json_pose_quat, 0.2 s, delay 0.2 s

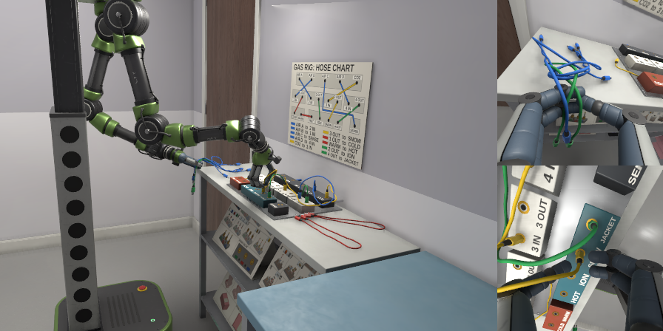R 521 -405 912, 4 -2 -100, -90 -44 -3, 22, tips 0 -20 130, 12 19 131, -12 19 131. L 427 38 890, 90 -17 -40, -10 -98 19, 0, tips 0 4 129, 12 -2 131, -12 -3 130. Base. Camera -108 -1627 1334, 41 88 -24, 91 -41 3
{"right": {"position": [0.521, -0.405, 0.912], "rotation": [0.003, -0.847, 0.531, -0.024], "gripper": 0.022, "thumb": [0.000, -0.020, 0.130], "index": [0.012, 0.019, 0.131], "middle": [-0.012, 0.019, 0.131]}, "left": {"position": [0.427, 0.038, 0.890], "rotation": [0.106, 0.838, 0.010, 0.536], "gripper": 0.000, "thumb": [0.000, 0.004, 0.129], "index": [0.012, -0.002, 0.131], "middle": [-0.012, -0.003, 0.130]}, "base": [0.000, 0.000, 0.000]}

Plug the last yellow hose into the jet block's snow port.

{"right": {"position": [0.519, -0.405, 0.914], "rotation": [-0.015, -0.844, 0.535, -0.025]}, "left": {"position": [0.427, 0.039, 0.890], "thumb": [0.000, -0.003, 0.125], "index": [0.012, 0.003, 0.127], "middle": [-0.012, 0.003, 0.128]}}
